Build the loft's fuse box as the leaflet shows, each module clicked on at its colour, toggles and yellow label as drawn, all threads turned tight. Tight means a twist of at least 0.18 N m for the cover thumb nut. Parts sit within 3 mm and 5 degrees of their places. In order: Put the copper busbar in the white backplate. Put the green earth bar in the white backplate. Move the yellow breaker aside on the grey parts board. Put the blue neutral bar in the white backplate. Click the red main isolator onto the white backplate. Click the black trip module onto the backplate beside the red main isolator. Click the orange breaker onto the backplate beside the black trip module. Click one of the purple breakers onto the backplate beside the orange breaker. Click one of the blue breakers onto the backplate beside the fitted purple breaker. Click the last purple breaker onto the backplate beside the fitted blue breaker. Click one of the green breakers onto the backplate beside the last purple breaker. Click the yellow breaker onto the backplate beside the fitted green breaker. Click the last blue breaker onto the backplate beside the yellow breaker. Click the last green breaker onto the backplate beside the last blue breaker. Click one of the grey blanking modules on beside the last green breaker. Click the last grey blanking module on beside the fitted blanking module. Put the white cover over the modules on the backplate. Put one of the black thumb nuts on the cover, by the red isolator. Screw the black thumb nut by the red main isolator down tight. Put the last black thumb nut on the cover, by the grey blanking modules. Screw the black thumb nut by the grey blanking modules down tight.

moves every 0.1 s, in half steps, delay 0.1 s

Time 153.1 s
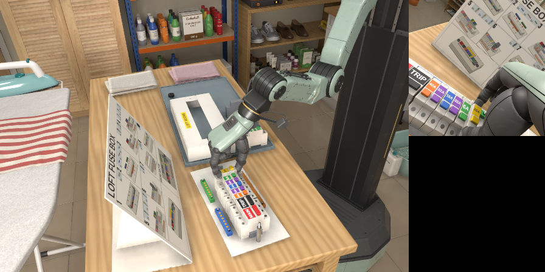C536 R510660430500600501405501467023t520527648i520584650m508554575r486551568e592631503

R500516500
R502520502
R502522502
R500524502t504530491i505470490
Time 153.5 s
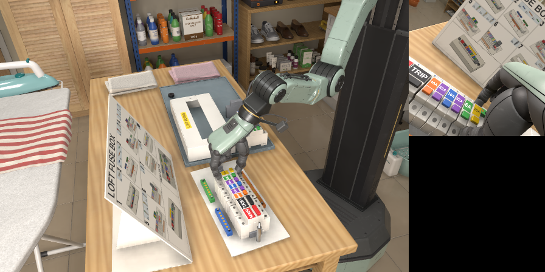C536 R510662430499600500405500467023t519527648i520584650m508554575r486551568e593631504

R500522502502500498500
Rt504531491i504468490
R502504502t504534490i504467489
R502492500t504536489i505466488
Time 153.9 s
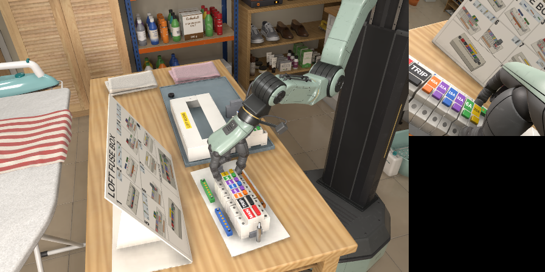C536 R510663431500600501405500468023t520527648i521584650m508554575r486551568e593632504

R502490500t505534489
Rt504533490i504467489
R502492500t503531491i503469490
Rt502529491i502470490
